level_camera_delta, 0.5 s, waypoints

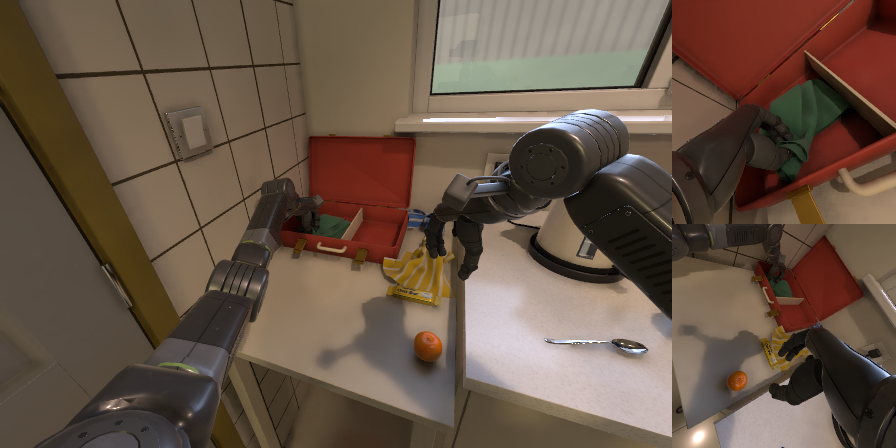R 164 284 354, 0 100 0, -32 0 95, 46, tips 15 17 124, 24 77 125, 6 78 125, -10 40 66, -21 39 60. L -112 462 765, 2 100 6, -36 7 -93, 1, tips 16 -40 123, 24 -57 125, 6 -56 124, -10 -43 56, -22 -42 51. Base. Head 42 25. Camera 1337, -4 50 87, 100 7 0

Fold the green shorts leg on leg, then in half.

R500500500500500500499t500500500i500500500m500500500l500500500 L503478504512500495499t501484493i497509497m499506497r500500500l500500500 B500500500
